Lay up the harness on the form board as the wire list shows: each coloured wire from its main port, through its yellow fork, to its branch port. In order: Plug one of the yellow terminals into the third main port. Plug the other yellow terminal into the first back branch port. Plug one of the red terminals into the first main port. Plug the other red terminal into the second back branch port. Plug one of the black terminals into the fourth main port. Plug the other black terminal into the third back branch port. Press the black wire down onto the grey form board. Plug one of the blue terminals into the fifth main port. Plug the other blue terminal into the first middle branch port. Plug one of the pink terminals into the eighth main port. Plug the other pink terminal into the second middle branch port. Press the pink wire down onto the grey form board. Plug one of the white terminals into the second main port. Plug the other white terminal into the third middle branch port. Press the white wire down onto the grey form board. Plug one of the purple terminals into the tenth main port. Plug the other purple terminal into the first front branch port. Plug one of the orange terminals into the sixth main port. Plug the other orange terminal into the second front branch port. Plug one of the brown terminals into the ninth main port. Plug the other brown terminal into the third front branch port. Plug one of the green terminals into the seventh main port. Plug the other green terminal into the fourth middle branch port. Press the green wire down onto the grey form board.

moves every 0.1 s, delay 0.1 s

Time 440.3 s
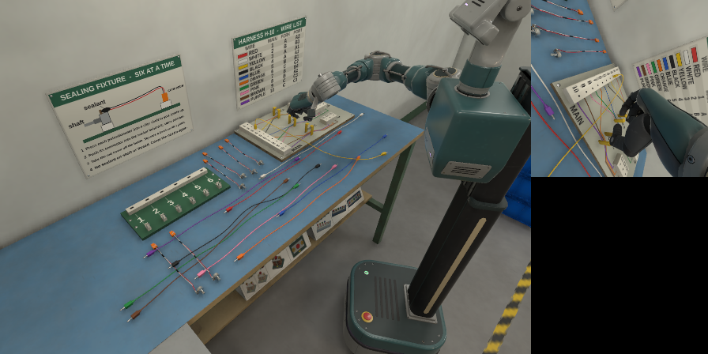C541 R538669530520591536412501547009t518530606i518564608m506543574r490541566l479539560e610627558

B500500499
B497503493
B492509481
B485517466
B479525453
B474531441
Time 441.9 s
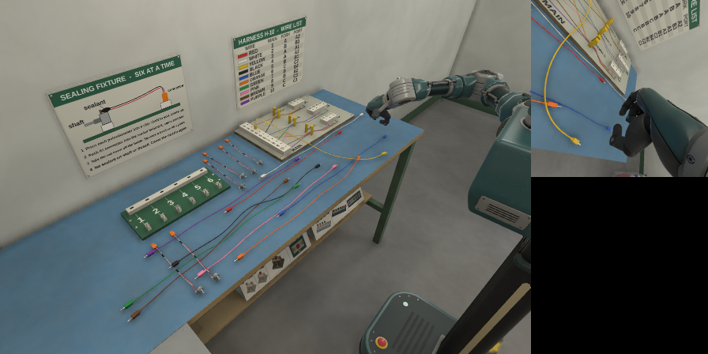C541 R617668521536591520450501587009t518530606i518564608m506543574r490541566l479539560e695627504

B491511478
hold
hold
hold
hold
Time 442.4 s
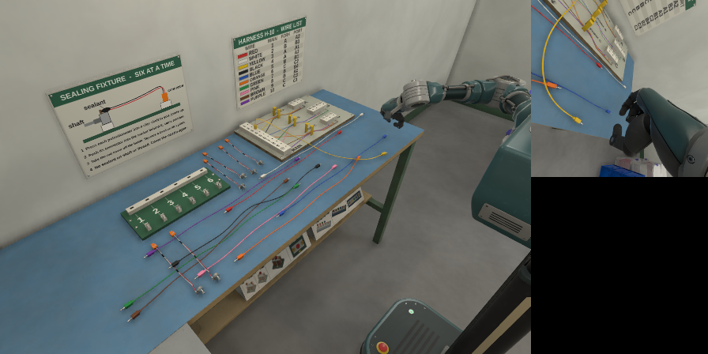C541 R624669518537591518455501589009t518530606i518564608m506543574r490541566l479539560e699627499

hold
hold
hold
hold
R500512498
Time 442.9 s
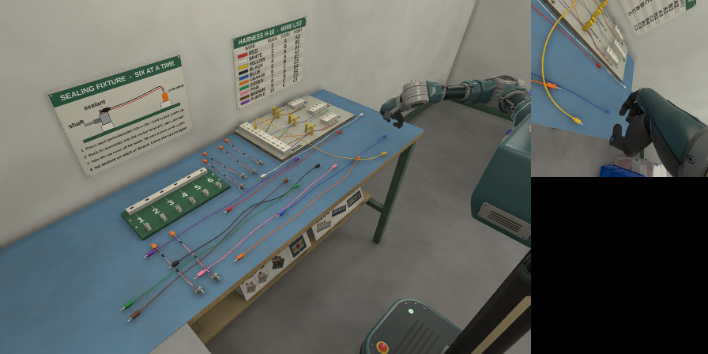C541 R625669518537591518455501589009t518530606i518564608m506543574r490541566l479539560e699627499

R500525497
R499541495500499500500
R499548495
R499546495500499499500
R500534496
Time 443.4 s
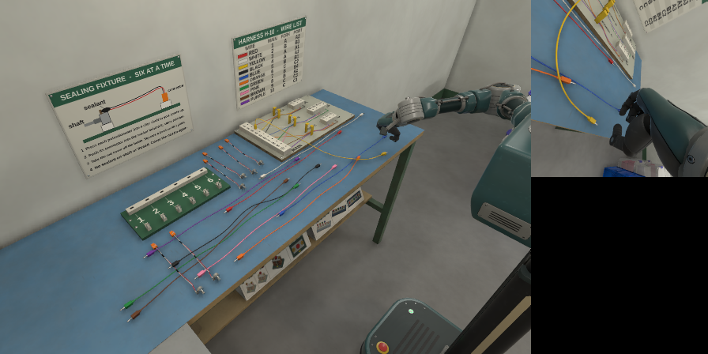C541 R624687517538591518454502589009t518530606i518564608m506543574r490541566l479539560e699635498

R500519497500499500500
hold
R500500499
hold
hold
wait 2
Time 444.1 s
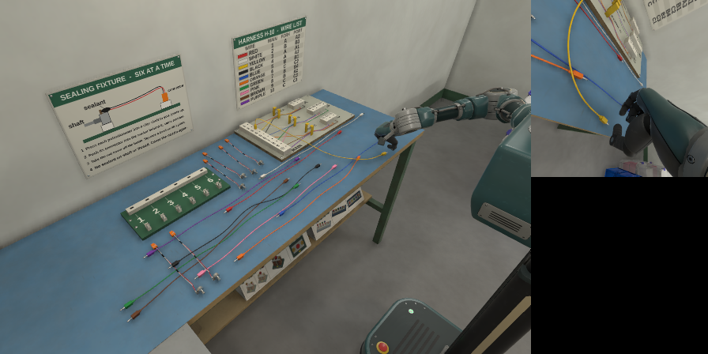C541 R624692516538591518453502588009t518530606i518564608m506543574r490541566l479539560e699637497

R500499499
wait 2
R499505500504500494500e489502502
R499512500507500488500e478506503
R498516499509500484500
R499515499509500484500
R500516499509500485500
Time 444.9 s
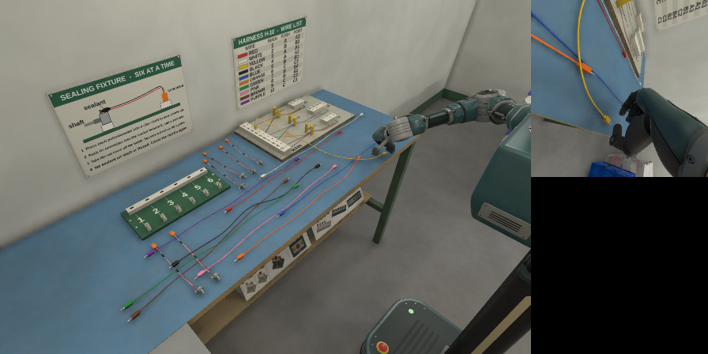C541 R624697517554580527453502588009t518530606i518564608m506543574r490541566l479539560e689640498

R500518499508500487500
R500517499505500491500
R500514499
R501508499
hold
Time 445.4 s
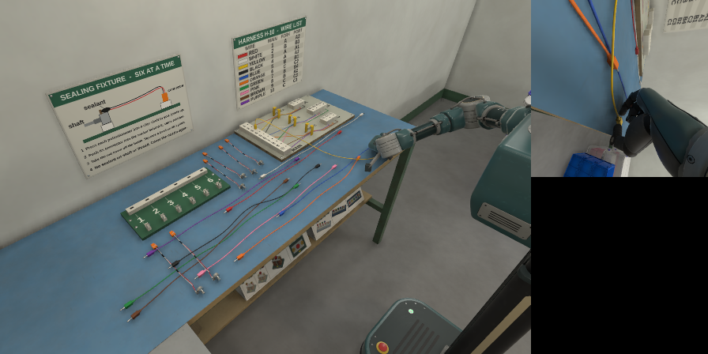C541 R625704517564570532454501589009t517530606i518564608m506543574r490541566l479539560e682645497

hold
R500500498500499500500
R499498497
Rt500499501
R499499497t500502500i500497500
R500500498t500505500i500495500
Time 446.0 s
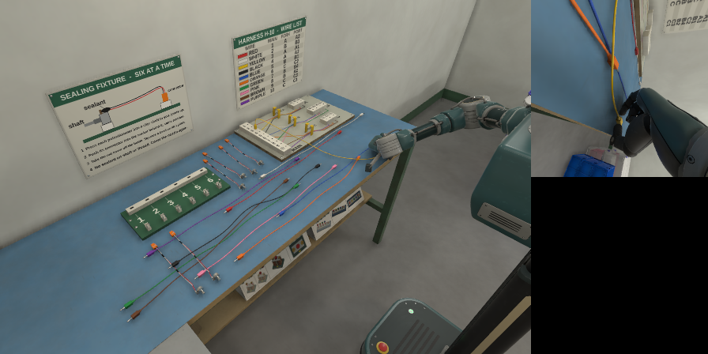C541 R625704517564570533453501588009t517530606i518564608m506543574r490541566l479539560e682645497

Ri500495500
R500501499i501495500
Ri501495500
Rt500501500i501494500
Rt500502500
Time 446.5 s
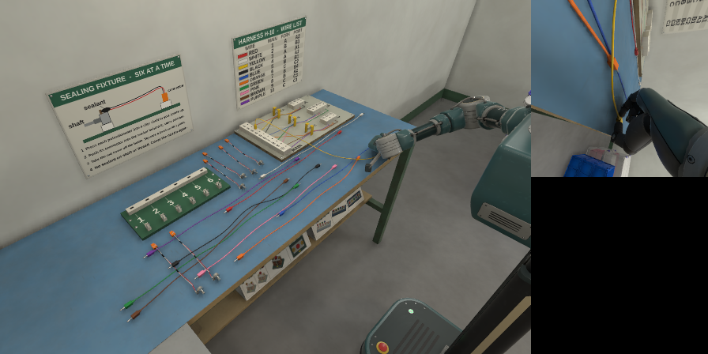C541 R624703517563570533453501588001t518535606i518560609m506543574r490541566l479539560e682645497

Ri501494499
Rt501506496i502491495m500500499r500500499l500500499
Rt502514490i503484488m500500497r500500497l500500497
Rt503521485i505479483
Rt503520486i504479484m500500497r500500497l501500497
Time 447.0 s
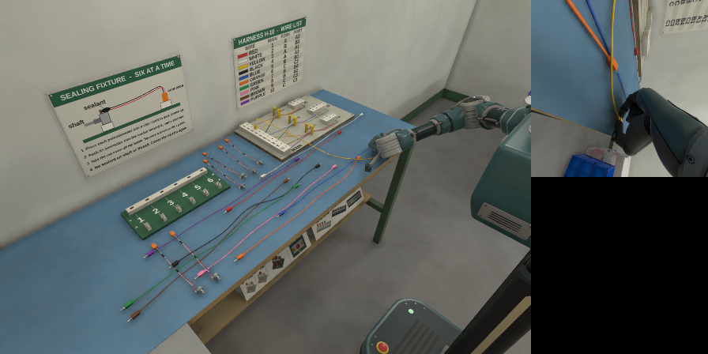C541 R625703517563570533453501588000t518537605i519557608m506543572r490541564l479539558e682645497

R497496498t503521486i504478484m500500497r500500497l501501498
R492485501m500500497l501501498
R486473504t503520487i505479485m500500497r500500497l500500498e491488505
R484466505500500501500t502516490i503483488m500500497l500500498e490484506
R483458505498501504500t502511493i503487491m500500497r500501497l500500498e493482506
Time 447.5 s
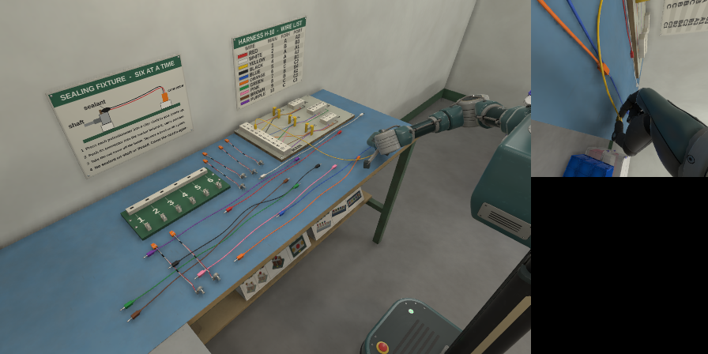C541 R621697518564570533453501588000t518537606i518557609m506543568r490540560l479540555e679641499

R484447505496503508500t501509494i502489493m500500497l500501498e497479506
R485437504495505511500m500500497r500501497l500501498
R485433504494505512500l500501498
R485432504494505513500
R484432504494505513500t501510495m500501499r499501499l500501499e495464506
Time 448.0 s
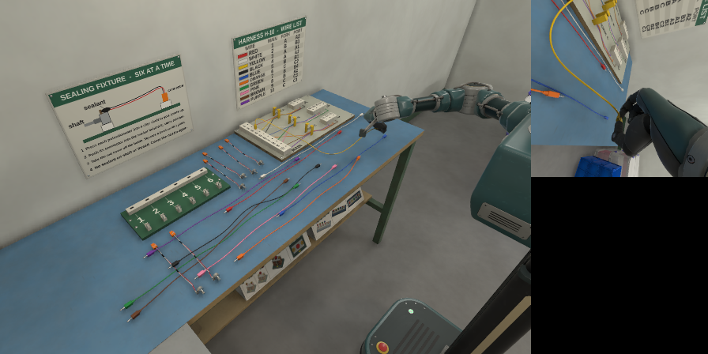C541 R612669521553582523458501591000t518536606i518557608m506543564r490541556l478541551e678630502

R482432501493505514500e494448506
R480433499493505514500
R476436494492506515500
R471440489492506517500
R465445484492507518500e492428492
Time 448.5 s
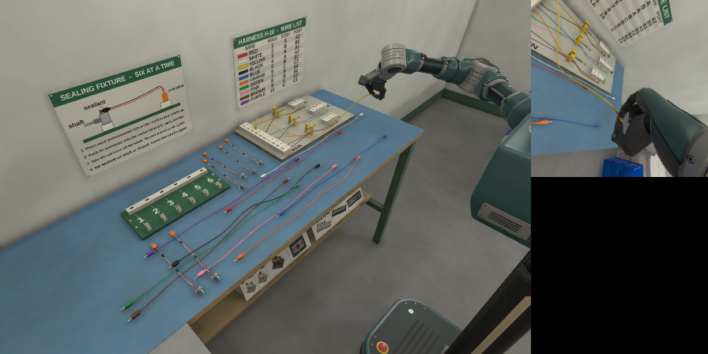C541 R601637521532594508467503594000t518536606i518557608m506544563r490542556l478542551e671612503

R461450479491507518500e491425489
R459451474490509520500t501511494i502488493m500501500r500501500
R455456470490508521500t502513492i503486491
R455464471491507519500t502515491i502484489
R454464470491507519500t502512494i498489492m500500499
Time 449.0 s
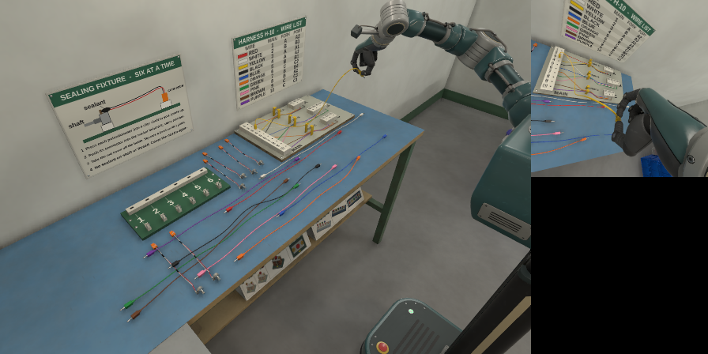C541 R579613509499600492478508597000t517536606i522556608m506545563r490543556l478542551e660590498

R458466471492507518500i501488492e472488489
R464471474493506515500t503515491i503486490
R476480482495504511500t503517490i504484489
R489490491
Rt502512494i502488493r500501499
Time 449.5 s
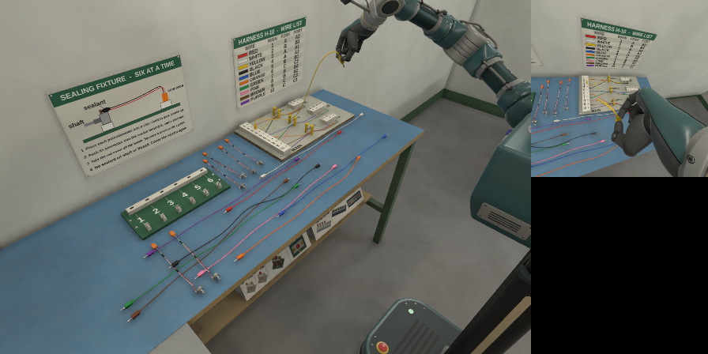C541 R560600498474595482485514598000t518536606i519556608m506545562r490543556l478542551e650586494

Rt501510495i502490494
R500500498
hold
hold
R500500498
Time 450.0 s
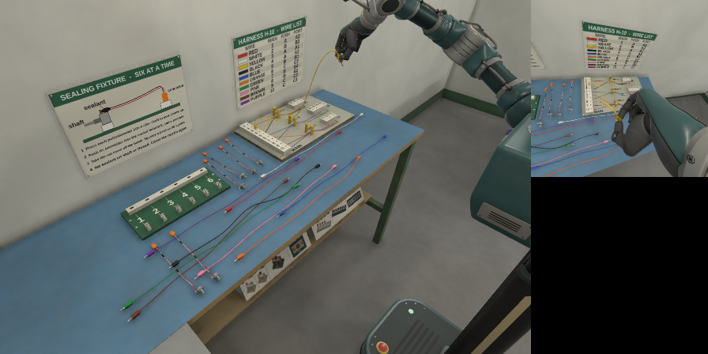C541 R560599498473595482484514598000t518536606i519556608m506545562r490544555l478542551e650586494

R500500497
hold
R500500498
hold
hold
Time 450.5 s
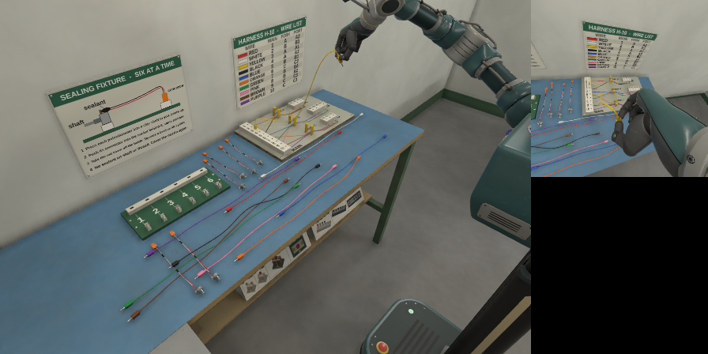C541 R560600498473595482484514598000t518536606i519556608m506545562r490544555l478542551e650586494

hold
B501499500
B506497500
B514494500
B523490500
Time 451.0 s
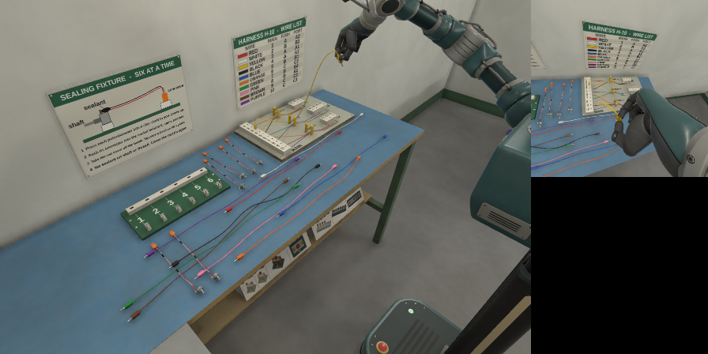C541 R560599498473595482484514598000t518536606i519556608m506545562r490544555l478542551e649587496

B531486500
B538482500
B544480499
B549478499
B552477499
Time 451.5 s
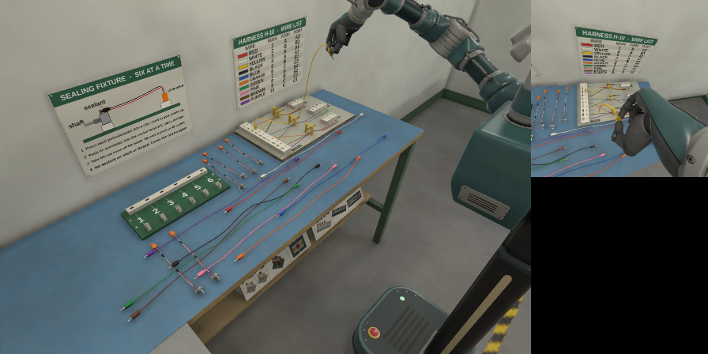C541 R554600518473595482485514598000t518536606i519556608m506545562r490544555l478542551e643587517

B553476500
B554475500
B553476500
B551477499
B547479499
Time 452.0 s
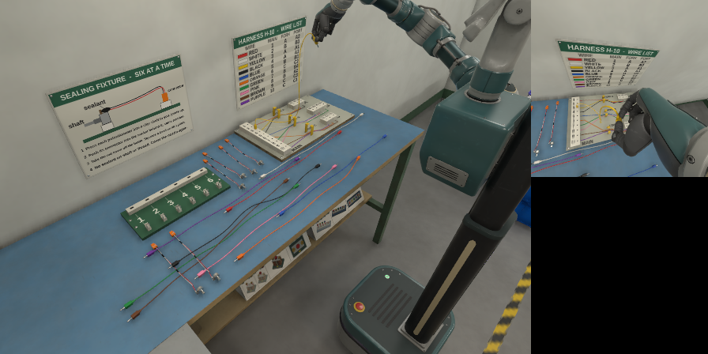C541 R545600546473595482485514598000t518536606i519556608m506545562r490544555l478542551e634586545

B542480500
R500499497 B536483500
B529487500
B522491499
B513494500
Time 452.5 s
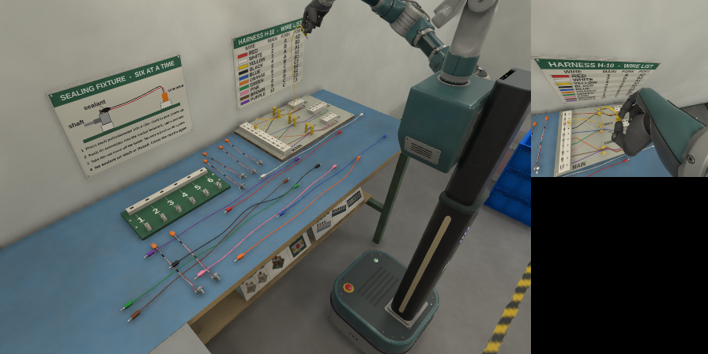C541 R539600566473595482485514598000t518536606i519556609m506545562r490544555l478542551e629586563

hold
hold
hold
hold
hold
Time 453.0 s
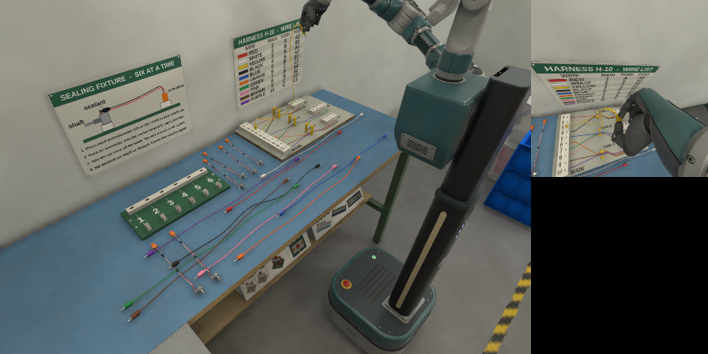C541 R538599568473595482485514598000t518536606i519556609m506545562r490544555l478542551e628586564

hold
hold
hold
hold
hold
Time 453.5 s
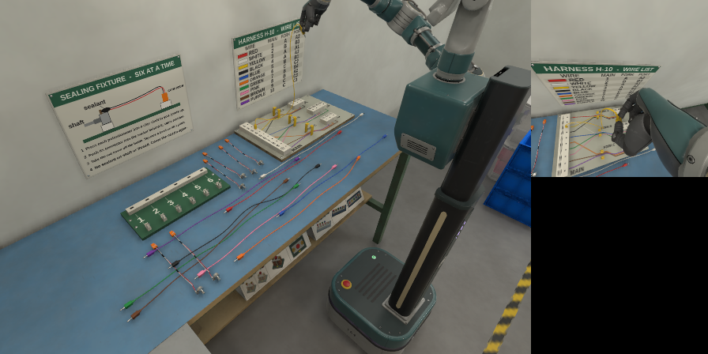C541 R538600568473595482485514598000t518536606i519556609m506545562r490544555l478542551e628586564

hold
hold
hold
R515496506499501503500
R532492514497502507500
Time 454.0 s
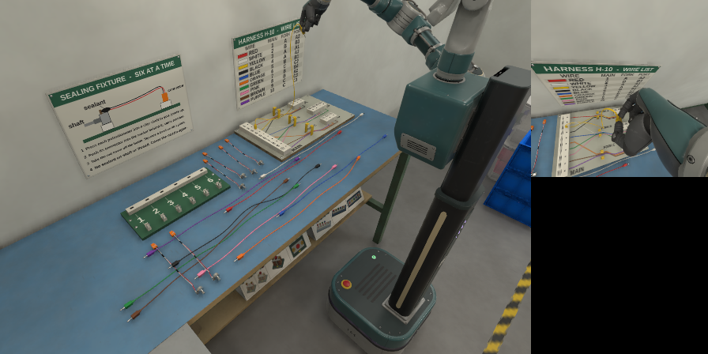C541 R538600568473595482485514598000t518536606i519556609m506545562r490544555l478542551e630587565

R550487523495503510500t502512494i502489493m500500501
R557486528494503512500t502510494i502490493
R556489536494504512500t502513493i503488492e563518511
R550496543495503511500t502512493e558519506
R535506551496503508500t501510494i502490493e542520503
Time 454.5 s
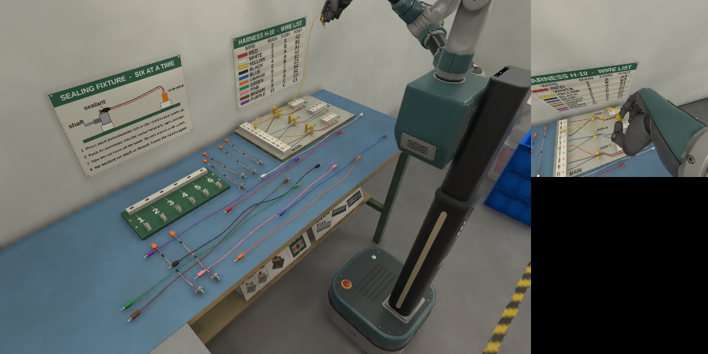C541 R563594583454586477488520597000t518536606i518556608m506545563r490544555l478542551e659595571

R520516558498502505500e525520502
R504525561499501503500
R495529561t502513493i503488492
R491531559t502515492i503486491
R490530557t502517490i504484489
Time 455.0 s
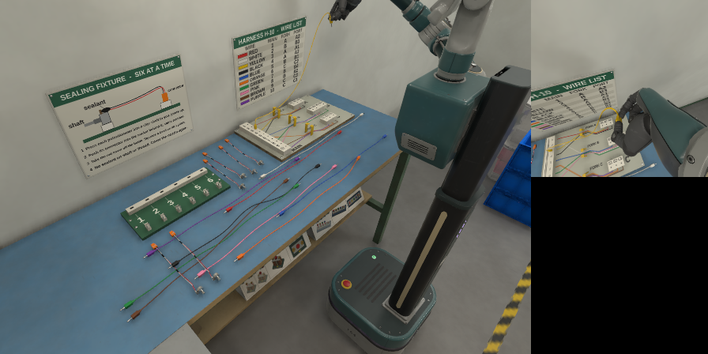C541 R569604612448581474487522597000t518536606i518556608m506545563r490544555l478542551e662603573

R492526551t502519488i504482487
R494521540t503521486i505480485
R496512522t503522485i505479484
hold
Rt502521487i504481486
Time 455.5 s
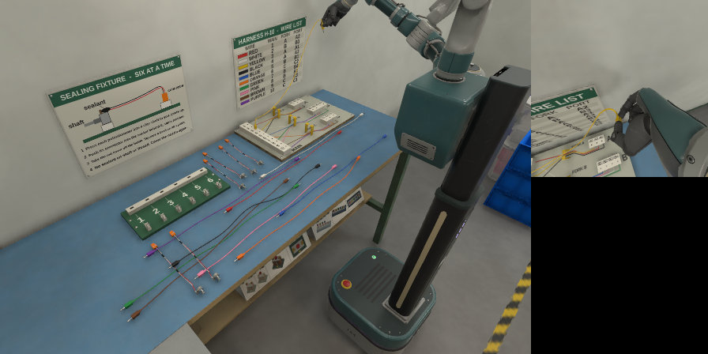C541 R567615633448581474487522597000t519536606i519556608m506545563r490544555l478542551e654606573

Rt501517490i503484489m500500499
Rt501512493i502488492m500501498l500500499
Rt501510494i502490493m500500499
hold
R500498498l500500501
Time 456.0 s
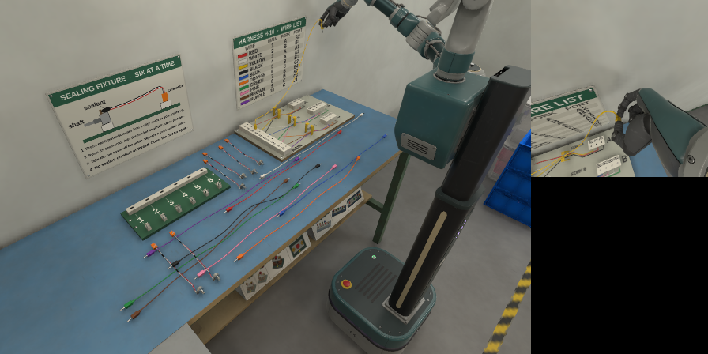C541 R567615633448581475488522597000t518536606i522556608m506546561r490544555l478542550e654606573

hold
hold
hold
hold
hold
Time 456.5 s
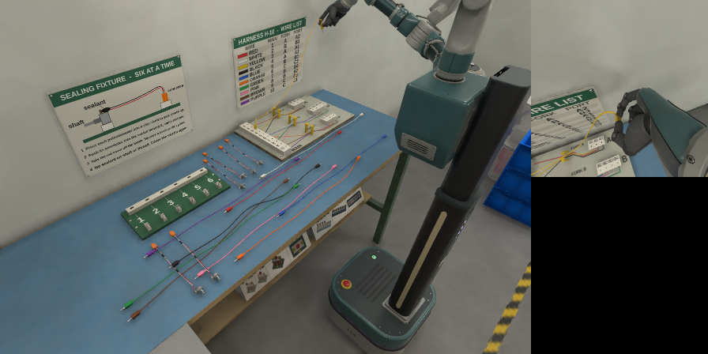C541 R567615633448581475488522597000t518536606i523556608m506545562r490544555l477542551e654606573

R495508502
R491516506
R488523508
R489520508e488504500
R493513504
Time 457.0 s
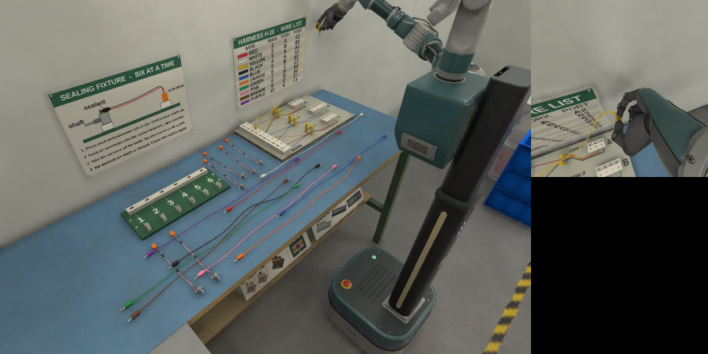C541 R563621636448581475488522597000t518537605i523556608m506545562r490544555l477542551e650608573

R498503500t503509495i498490494m500500501r500500501l501500500
hold
hold
Ri502491495
hold
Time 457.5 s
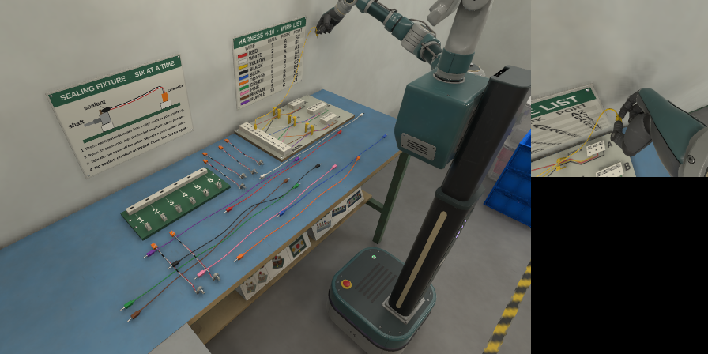C541 R562624637448581475488522597000t520536605i519556607m506545563r490544556l478542551e650608573

hold
hold
R507499492
R512498487
R512498489
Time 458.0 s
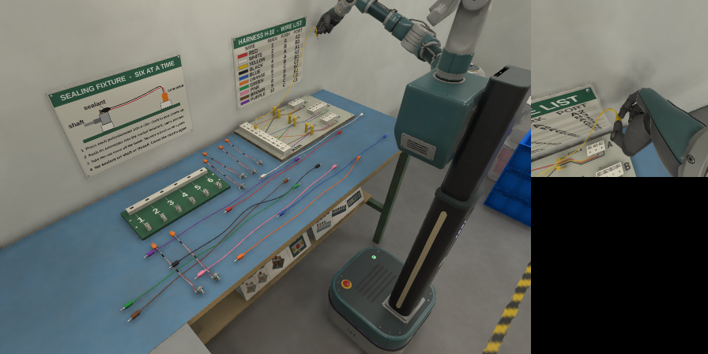C541 R563624635448582475488522597000t520536606i519556608m506545563r490544556l478542551e653609573

hold
hold
hold
hold
hold
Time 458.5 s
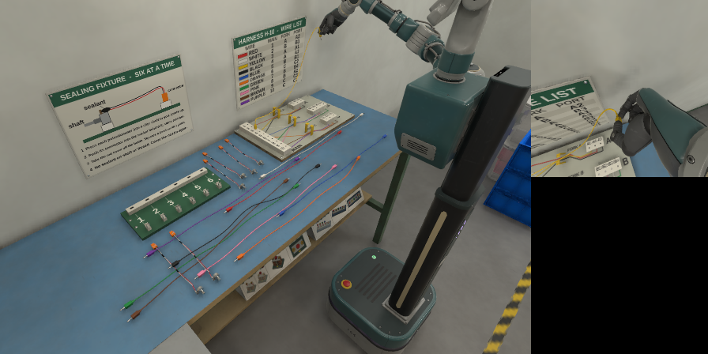C541 R565624634448581475488522597000t520536606i519556608m506545563r490544556l478542551e655609573

R502498498
hold
hold
hold
R495504503
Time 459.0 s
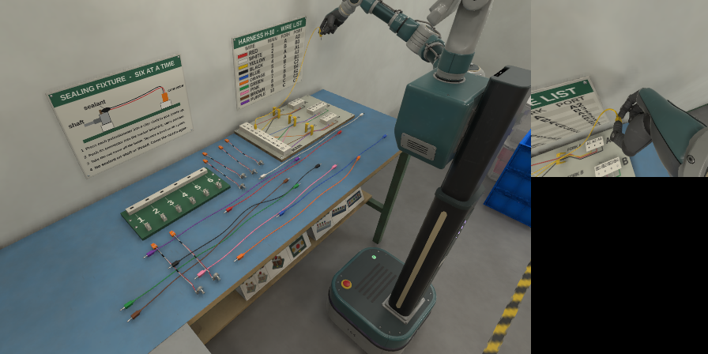C541 R566623634448581475488522597000t520535606i519556608m506545563r490544556l478542551e655609573

R490510506
R491519505t500511495
R497525501
R501528498
R501528498
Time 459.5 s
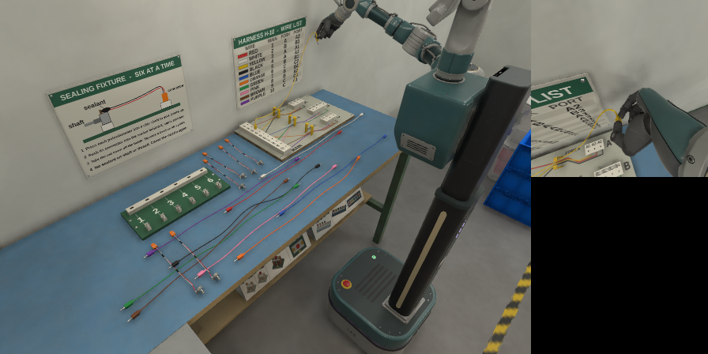C541 R563632636448582475488522597000t519536606i519556608m506545563r490544556l478542551e653613573

R498531501
R495535504e497514499
R495545504e496518499
R498552502501502501500e503522498
R501548499506508505500e516525498
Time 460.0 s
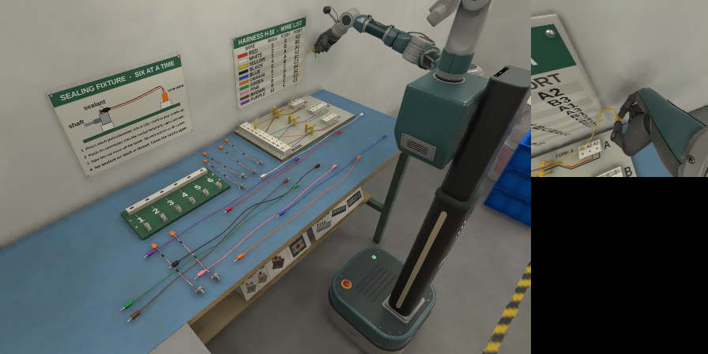C541 R562651638448582475488522597000t519536606i519556608m506545563r490544556l478542551e654622573

R500536494511514509500e525523497
R489525479513515511500e521521496
R475520463511512510500
R465517452508509508500t500512493i502489494
R462516450506508506500t500511494i502490495
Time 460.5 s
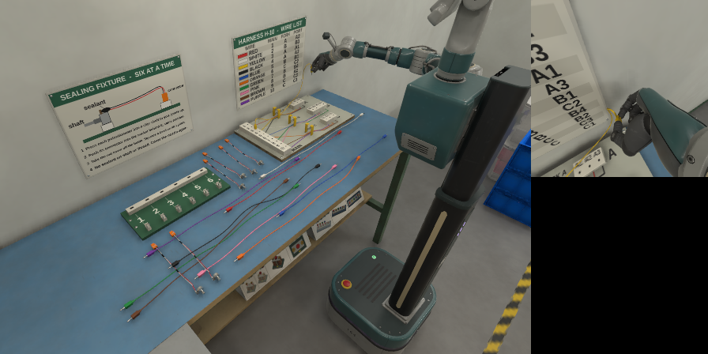C541 R555667630435576501506504600000t519536606i519556608m506545563r490544556l478542551e661633571

R466520453505507504500e478523494
R470526459504505503500i501490494e476522493
R478530470502503502500e480520493
R485530481e485518493
R491528488e490516493
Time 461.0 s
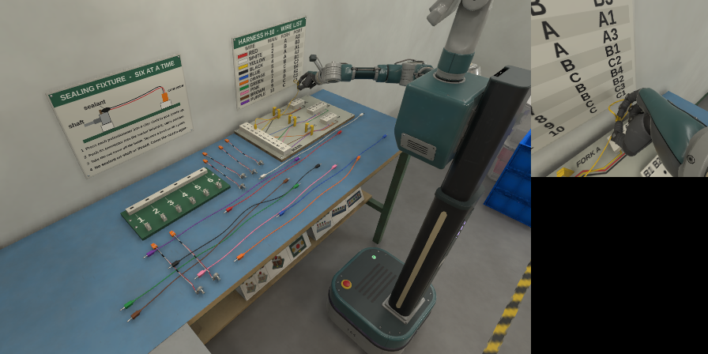C541 R540679611431571512515498599000t518536606i521556609m506545563r490544556l478542551e650644568

R493524491e491512494
R496515494
R498506497
hold
hold
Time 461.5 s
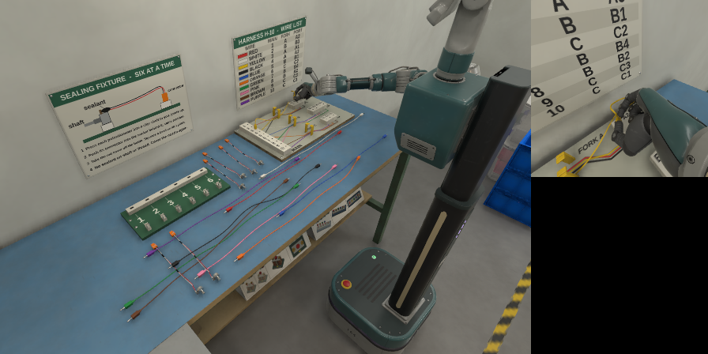C541 R537688609431571512515498599000t518537606i521556608m506545563r490544556l478542551e648647566

hold
hold
hold
R500499500
hold
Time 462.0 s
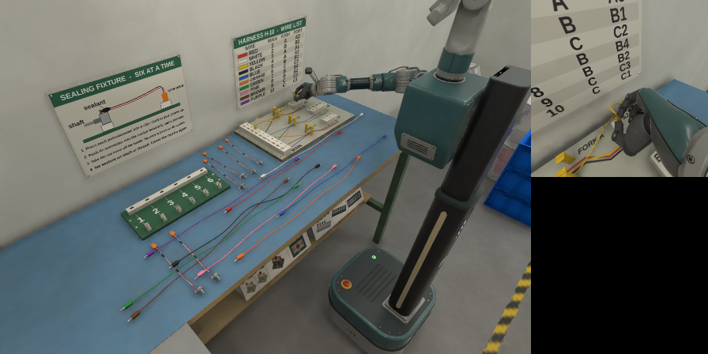C541 R537688609431571512515498599000t518537605i521556608m506545563r490544556l478542551e648647566

hold
hold
R499506499501501500500t503510495
R498512501
R498513500501501500500
R499508499
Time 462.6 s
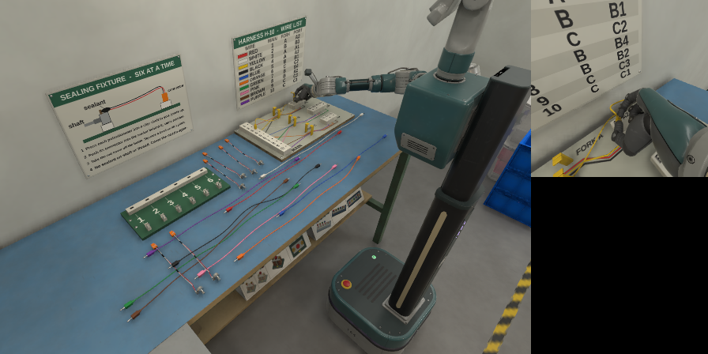C541 R537691610431571513516497599000t518537606i521556608m506545563r490544556l478542551e647649565

R501505498t502511494i500489493
Rt502513493i500487492
Rt502516491i501485490
Rt503518489i502483488
Rt503520487i503481486
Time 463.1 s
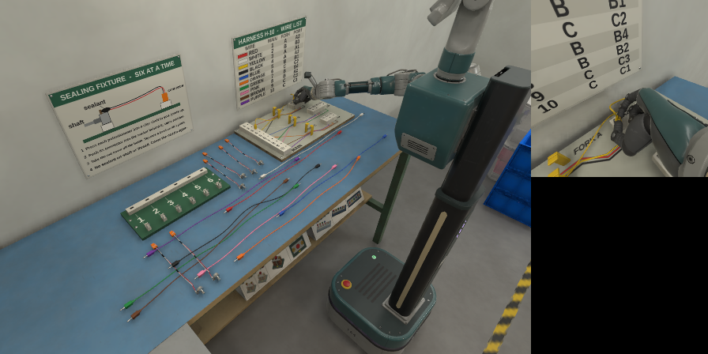C541 R537692610431571514517497599000t519536606i520556608m506545563r490544556l478542551e647650565

Rt503522485i504479485
hold
R500500498t502520487i504481487
Rt503522485i505480485
hold
